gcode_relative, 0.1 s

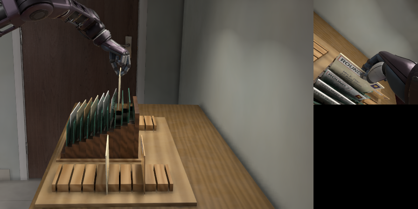R 573 42 282, 6 -3 -100, 100 -6 6, 0, tips 12 33 104, 19 44 105, 6 45 105, -9 36 47, -18 35 42. Base. Camera 574 -1237 521, 10 96 -26, 100 -9 4

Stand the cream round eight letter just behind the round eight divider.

G91 G1 X0.0 Y-0.1 Z-14.5 A-0.1 B0.2 C-0.5 S0.0
